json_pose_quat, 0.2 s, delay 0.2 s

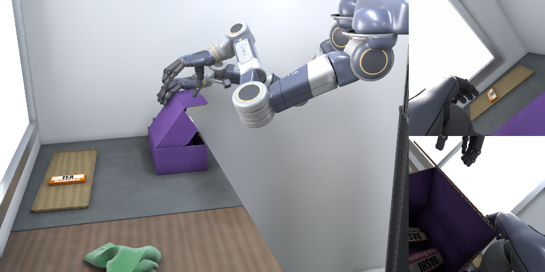R 668 -155 154, 47 42 -78, 42 67 61, 74, tips 16 2 124, 21 91 125, 4 91 125, -12 91 122, -28 92 108. L 596 29 265, 37 10 -93, -90 -20 -38, 74, tips 15 -2 124, 21 -91 125, 4 -91 125, -13 -92 122, -28 -94 108. Base. Camera 271 1506 610, 16 -94 -31, -99 -16 -3
{"right": {"position": [0.668, -0.155, 0.154], "rotation": [0.167, 0.287, 0.898, 0.288], "gripper": 0.074, "thumb": [0.016, 0.002, 0.124], "index": [0.021, 0.091, 0.125], "middle": [0.004, 0.091, 0.125], "ring": [-0.012, 0.091, 0.122], "little": [-0.028, 0.092, 0.108]}, "left": {"position": [0.596, 0.029, 0.265], "rotation": [0.157, -0.765, 0.615, -0.113], "gripper": 0.074, "thumb": [0.015, -0.002, 0.124], "index": [0.021, -0.091, 0.125], "middle": [0.004, -0.091, 0.125], "ring": [-0.013, -0.092, 0.122], "little": [-0.028, -0.094, 0.108]}, "base": [0.000, 0.000, 0.000]}

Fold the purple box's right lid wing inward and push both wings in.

{"right": {"position": [0.669, -0.158, 0.154], "rotation": [0.168, 0.291, 0.897, 0.288], "thumb": [0.015, 0.002, 0.124], "index": [0.020, 0.090, 0.125], "middle": [0.004, 0.092, 0.125], "ring": [-0.012, 0.093, 0.122], "little": [-0.028, 0.094, 0.108]}, "left": {"position": [0.613, -0.056, 0.239], "rotation": [0.119, -0.814, 0.563, -0.079]}}
